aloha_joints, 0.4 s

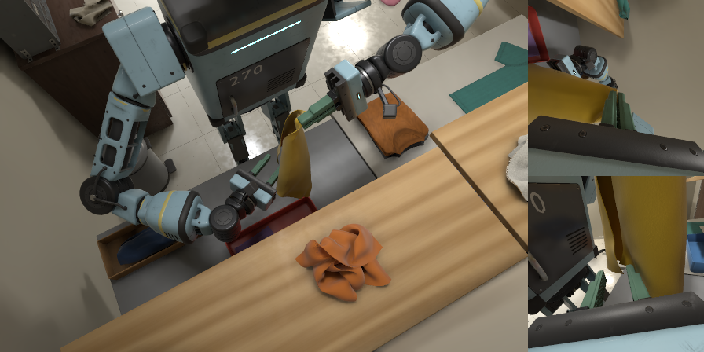R joints 48 49 -55 111 135 -67 -84, 291 -85 258, -45 87 -18, 89 46 0, 35. L joints 140 41 -121 130 -137 -11 -42, 333 -28 485, 2 -96 -26, -25 -26 93, 2. Torso joints 500. Base. Camera 610 -234 1045, -35 13 -93, 47 88 -6
[2.447, 0.720, -2.109, 2.277, -2.387, -0.196, -0.725, 0.02, 0.837, 0.863, -0.966, 1.944, 2.351, -1.177, -1.460, 0.32, 0.500, 0.000, 0.000, 0.000]

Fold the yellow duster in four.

[2.446, 0.720, -2.108, 2.277, -2.387, -0.196, -0.726, 0.03, 0.837, 0.863, -0.966, 1.943, 2.351, -1.177, -1.460, 0.32, 0.500, 0.000, 0.000, 0.000]
